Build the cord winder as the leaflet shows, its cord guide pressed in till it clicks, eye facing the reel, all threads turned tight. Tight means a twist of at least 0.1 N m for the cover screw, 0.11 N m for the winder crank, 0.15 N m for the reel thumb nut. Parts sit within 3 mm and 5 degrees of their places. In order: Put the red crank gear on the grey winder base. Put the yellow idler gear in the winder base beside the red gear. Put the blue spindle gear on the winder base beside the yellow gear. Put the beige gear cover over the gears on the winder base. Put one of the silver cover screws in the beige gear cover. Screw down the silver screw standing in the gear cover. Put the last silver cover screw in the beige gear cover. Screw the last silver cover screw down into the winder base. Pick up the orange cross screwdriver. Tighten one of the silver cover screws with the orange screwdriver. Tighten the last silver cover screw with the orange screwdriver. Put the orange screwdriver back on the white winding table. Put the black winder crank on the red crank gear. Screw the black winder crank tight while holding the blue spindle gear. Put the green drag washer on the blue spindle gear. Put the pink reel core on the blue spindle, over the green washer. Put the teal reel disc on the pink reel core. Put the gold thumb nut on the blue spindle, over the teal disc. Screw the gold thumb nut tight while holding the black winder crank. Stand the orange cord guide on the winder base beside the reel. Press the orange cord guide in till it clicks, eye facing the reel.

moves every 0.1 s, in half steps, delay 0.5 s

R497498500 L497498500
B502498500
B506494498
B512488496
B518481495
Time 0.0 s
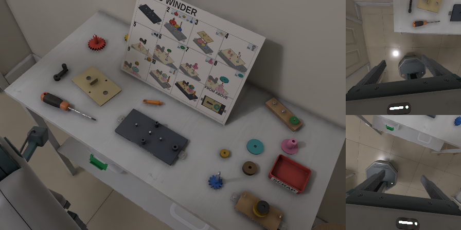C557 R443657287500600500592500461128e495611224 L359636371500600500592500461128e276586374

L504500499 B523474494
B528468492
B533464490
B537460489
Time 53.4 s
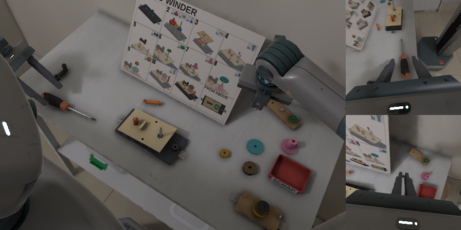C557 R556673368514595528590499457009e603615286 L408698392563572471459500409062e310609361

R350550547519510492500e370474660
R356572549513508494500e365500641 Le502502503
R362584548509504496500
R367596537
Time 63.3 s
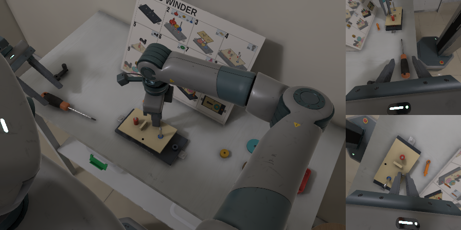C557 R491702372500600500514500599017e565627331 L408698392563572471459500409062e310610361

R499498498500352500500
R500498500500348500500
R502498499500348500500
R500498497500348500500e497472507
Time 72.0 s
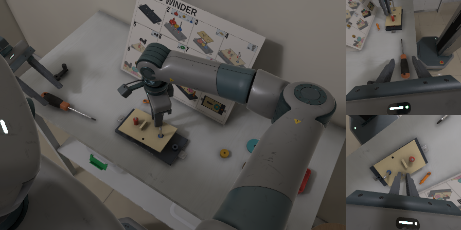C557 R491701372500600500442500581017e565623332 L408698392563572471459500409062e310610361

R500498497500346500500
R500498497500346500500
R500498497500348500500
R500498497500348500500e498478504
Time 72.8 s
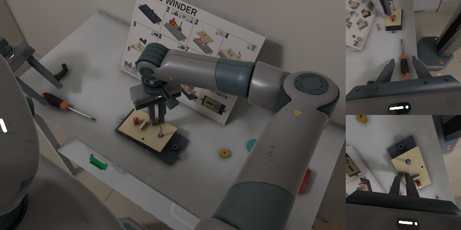C557 R491701372501600500424501435017e564617333 L408698392563572471459500409062e310609361

R500498497500348500500
R500498497500348500500
R500498497500348500500e493486505
R500498497500348500500
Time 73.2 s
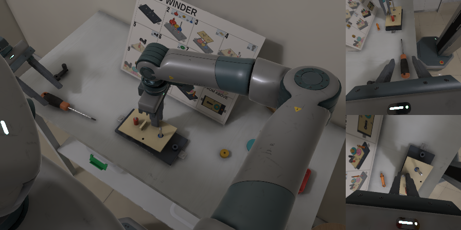C557 R491701372500600500485500401017e564614333 L408698392563572471459500409062e310610361

R500498497500348500500
R502498499500348500500
R502498499500346500500
R500498500500346500500
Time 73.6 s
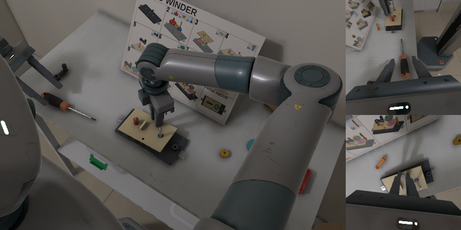C557 R491701372500600500562500422017e564612334 L408698392563572471459500409062e310610361

R499498498500348500500e492488506
R500498497500348500500
R500498497500372500500
R500498497502416499500
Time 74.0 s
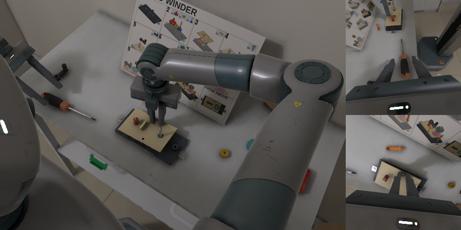C557 R491701372500600500600500493017e563610334 L408698392563572471459500409062e310610361

R500498497
hold
hold
hold
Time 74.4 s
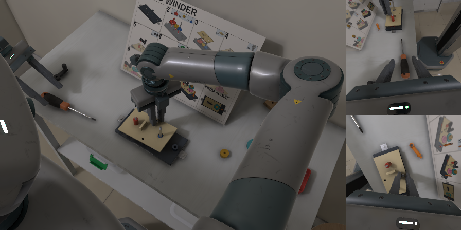C557 R491701372500600500574500567017e563609334 L408698392563572471459500409062e310610361

hold
R500498497500500500483
hold
hold
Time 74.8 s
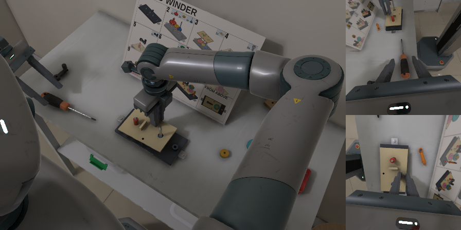C557 R491701372500600501561499579017e563608334 L408698392563572471459500409062e310610361

hold
R502498499500524500500
R502498499500568500500
R502498499500610500500
R502498499500636500500
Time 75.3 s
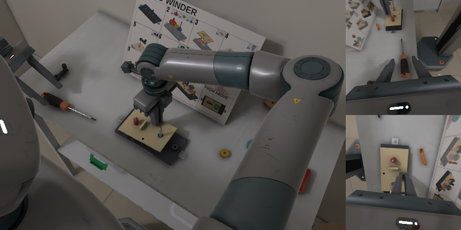C557 R490701372500600500561500579009e563608334 L408698392563572471459500409062e310610361

R503498500500648500500e498506501
R503498500500652500500
R503498500502654499500
R503498500502654499500
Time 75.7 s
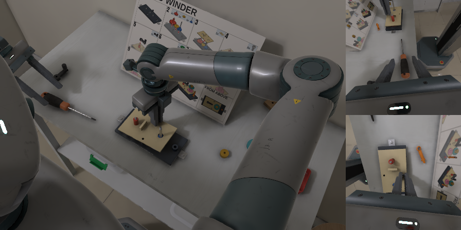C557 R490701372500600500580500561009e563609334 L408698392563572471459500409062e310610361

R504498499502654499500
R504498499502654499500
R504498499502654499500
R504498499502654499500e502508499
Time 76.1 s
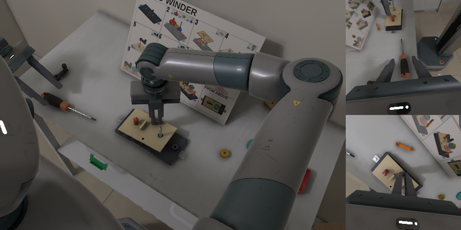C557 R490701372500600500599500485009e563610334 L408698392563572471459500409062e310610361

R504498499500654500500
R506498498500654500500
R506498498499654498500
R506498498499654498500
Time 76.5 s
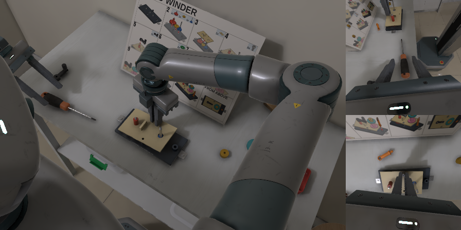C557 R490701372500600500548500412009e563613334 L408698392563572471459500409062e310610361

R506498498499654498500
R505498497500654497500
R505498497500654497500e502510499
R505498497500654497500
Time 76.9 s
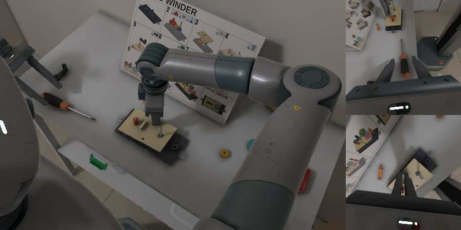C557 R490701372499600500468500405009e564614333 L408698392563572471459500409062e310610361

R505498497499654498500
R505498497499654498500
R504498495500654500500
R504496495500654500500
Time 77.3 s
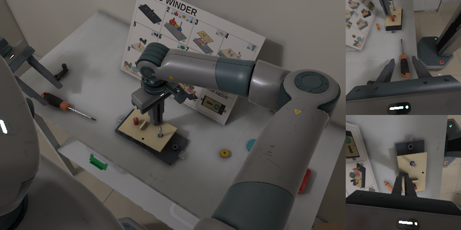C557 R490701372499600500414499450009e564617333 L408698392563572471459500409062e310610361

R502496496500654500500
R502496496499654498500
R502496496499654498500e494520499
R502496496500652500500
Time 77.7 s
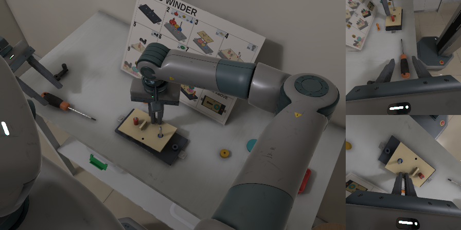C557 R490701372499600500404499529009e565620332 L408698392563572471459500409062e310610361

R502496496500628500500
R500496497500584500500
hold
R502496499
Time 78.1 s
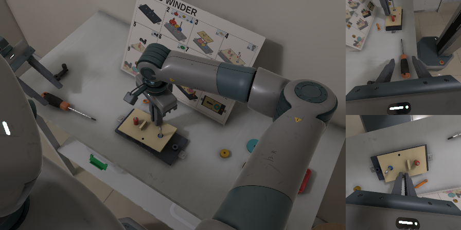C557 R490701372500600500457500590009e565623332 L408698392563572471459500409062e310610361

hold
hold
hold
R502496499500500500510
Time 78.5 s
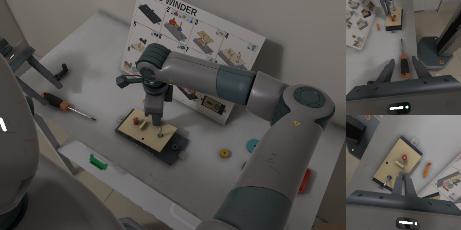C557 R490701372500600500511500599009e565626331 L408698392563572471459500409062e310609361

R502496499500500500508
hold
hold
R499500496500476500500
R499498496500432500500
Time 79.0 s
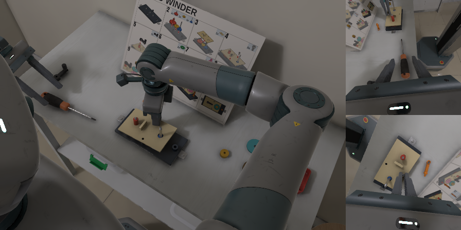C557 R490701372500600500513500599009e565626331 L408698392563572471459500409062e310609361

R500498497500390500500e499478506
R500498497500364500500
R500498497500354500500
R500498497500350500500
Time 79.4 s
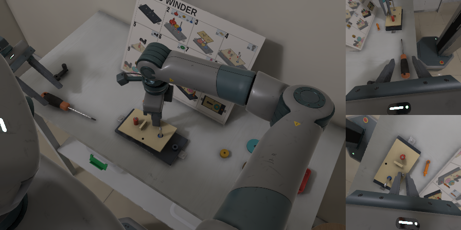C557 R491701372500600500513500599017e565626331 L408698392563572471459500409062e310609361

R500498497500348500500
R499498498501348502500e495478506
R500498497500348500500
R500498497500348500500
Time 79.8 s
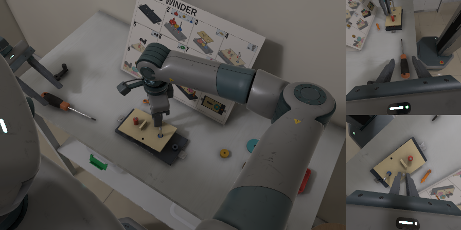C557 R491701372500600500459500591017e565622332 L408698392563572471459500409062e310610361

R500498497500348500500
R500498497500348500500
R500498497500348500500
R500498497500348500500
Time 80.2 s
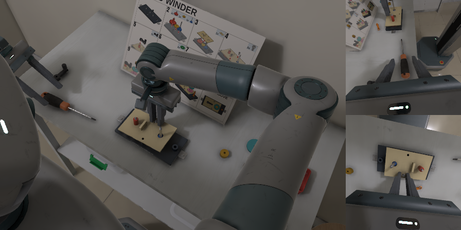C557 R491701372500600500405500532017e564619332 L408698392563572471459500409062e310610361

R500498497500348500500
R500498497500348500500e492484506
R502498499500348500500 Le503504500
R502498499500348500500
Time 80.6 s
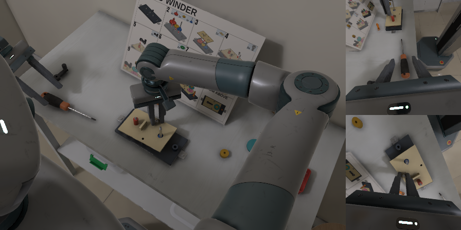C557 R491701372500600500412500452017e564616333 L408698392563572471459500409062e310610361

R502498499500348500500
R500498497500348500500
R500498497499348498500
R500498497499348498500e490484507
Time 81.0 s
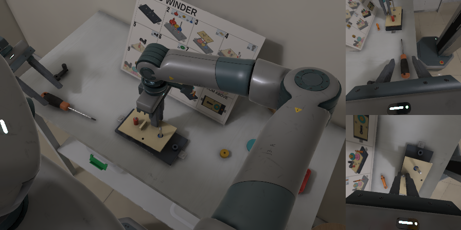C557 R491701372500600500475500403017e564614333 L408698392563572471459500409062e310609361

R500498497499348498500
R500498497500348500500
R500498497500348500500
R500498497500348500500
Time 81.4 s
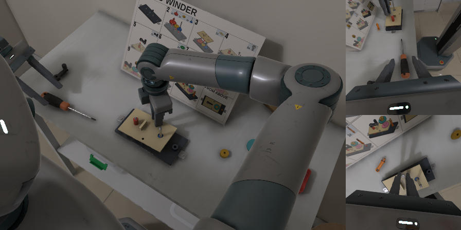C557 R491701372500600500563500422017e564612333 L408698392563572471459500409062e310610361

R502498499500348500500
R499498498500348500500
R500498497500374500500
R500498497500416500500
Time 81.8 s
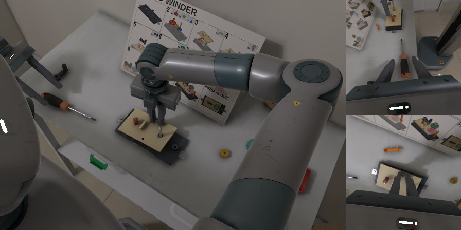C557 R491701372500600500600500493017e563610334 L408698392563572471459500409062e310610361

hold
hold
hold
hold
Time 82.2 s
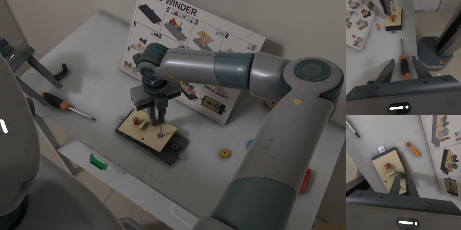C557 R491701372500600500580500560017e563609334 L408698392563572471459500409062e310610361

hold
R500498497500500500483
hold
hold
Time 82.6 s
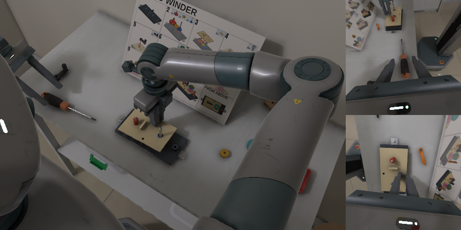C557 R491701372500600500561500579017e563609334 L408698392563572471459500409062e310610361

hold
R502498499502526499500e496496501
R502498499502568499500
R502498499502610499500
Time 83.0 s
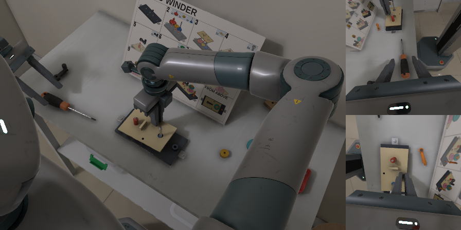C557 R490701372500600500561500579009e563609334 L408698392563572471459500409062e310610361

R502498499500636500500
R503498500500648500500
R503498500500652500500e498506501
R503498500502654499500
R503498500502654499500
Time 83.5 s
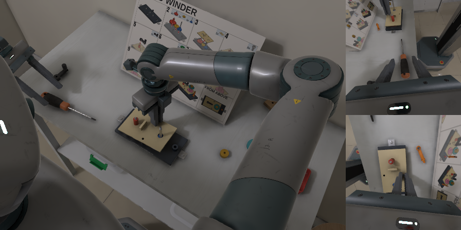C557 R490701372500600500580500560009e563609334 L408698392563572471459500409062e310610361

R503498500502654499500
R504498499502654499500
R504498499502654499500
R504498499502654499500
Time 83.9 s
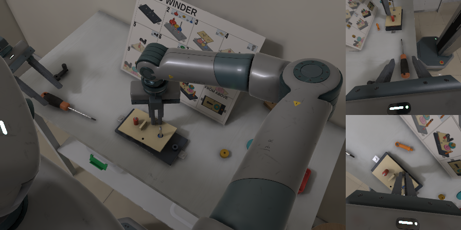C557 R490701372500600500597500475009e563610334 L408698392563572471459500409062e310610361

R504498499502654499500e503508498
R506498498500654500500
R506498498500654500500
R506498498500654500500
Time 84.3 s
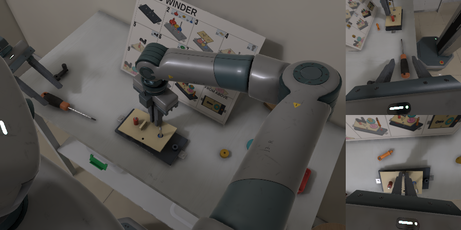C557 R490701372500600500556500417009e563612334 L408698392563572471459500409062e310610361

R506498498499654498500
R505498497499654498500
R505498497499654498500e498510501
R505498497499654498500 Le501500502
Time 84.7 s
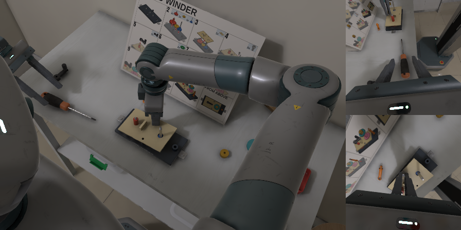C557 R490701372499600500477500403009e564614333 L408698392563572471459500409062e310610361

R505498497499654498500
R504496495499654498500
R504496495499654498500
R504496495499654498500
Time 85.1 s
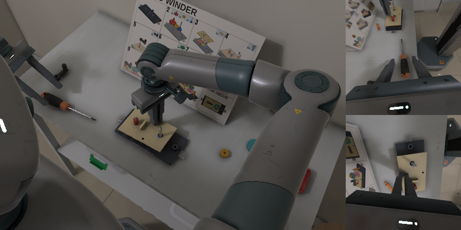C557 R490701372499600500408499460009e564617333 L408698392563572471459500409062e310610361

R502496496499654498500
R502496496499654498500
R502496496499654498500
R502496496500652500500
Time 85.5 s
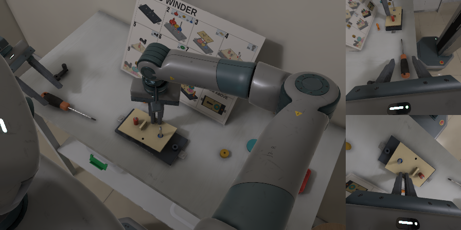C557 R490701372499600500408499540009e565619332 L408698392563572471459500409062e310610361

R502496496500628500500
R500496497500584500500
hold
hold
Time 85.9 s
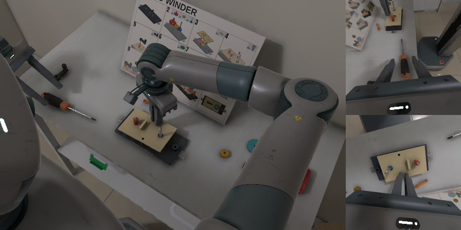C557 R490701372500600500458500591009e565622332 L408698392563572471459500409062e310610361

hold
hold
hold
R502496499500500500510
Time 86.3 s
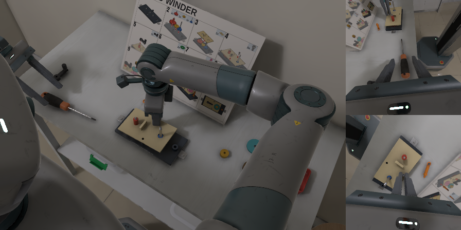C557 R490701372500600500512500599009e565626331 L408698392563572471459500409062e310610361

R502496499500500500508
hold
hold
R500500497500476500500
R500500497500432500500
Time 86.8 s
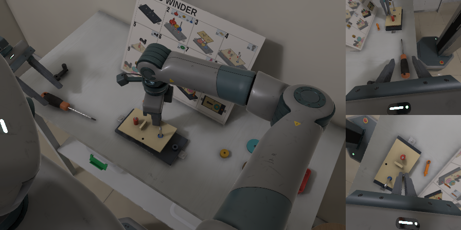C557 R490701372500600500514500599009e565626331 L408698392563572471459500409062e310610361

R500498497500390500500
R500498497502364499500e497474507
R500498497502354499500
R500498497500350500500
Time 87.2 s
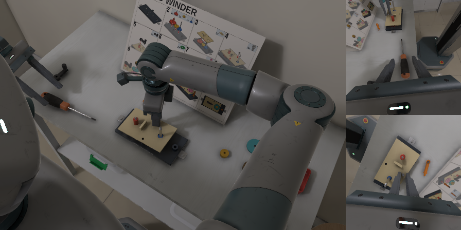C557 R491701372500600500514500599017e565625331 L408698392563572471459500409062e310610361

R499498496500348500500
R500498497500348500500
R500498497500348500500
R500498497500348500500e496476505
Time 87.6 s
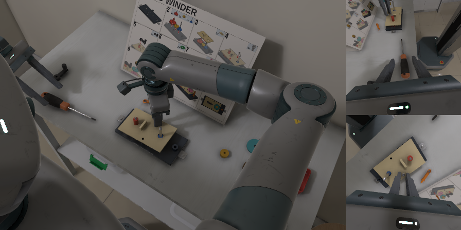C557 R491701372500600500459500591017e565622332 L408698392563572471459500409062e310610361

R499498498500348500500
R500498497500348500500
R500500497500348500500
R500498497500348500500
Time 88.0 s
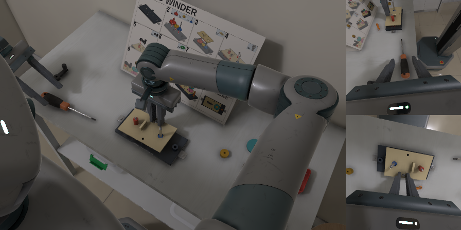C557 R491701372500600500403500523017e564619332 L408698392563572471459500409062e310610361

R500498497500348500500
R500498497500348500500
R500498497500348500500
R500498497500348500500
